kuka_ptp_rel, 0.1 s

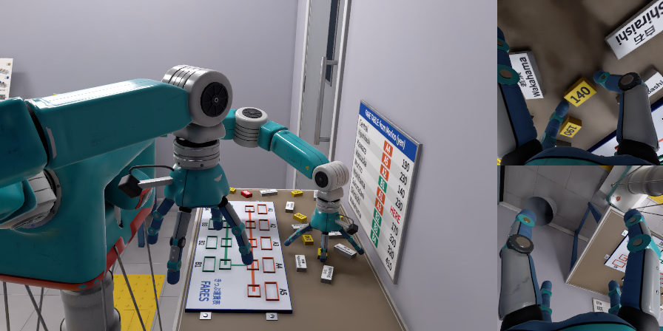R joints 123 92 -93 119 -59 95 154, 368 -330 1118, 0 0 -100, 22 98 0, 126, tips 0 -73 123, 72 0 123, 0 72 123, -72 0 123. L joints 85 30 -84 59 -87 76 -49, 597 149 836, 0 0 -100, -7 -100 0, 49, tips 0 31 123, 96 0 108, 0 -31 123, -96 0 108. Torso joints 409. Base. Camera 480 -838 1435, -8 93 -35, 99 10 3

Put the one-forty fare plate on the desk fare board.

L: GRIP(25.7)
L: SET_thumb({thumb_x 0.0, thumb_y -4.0, thumb_z 0.0})
L: SET_middle({middle_x 0.0, middle_y 4.0, middle_z 0.0})
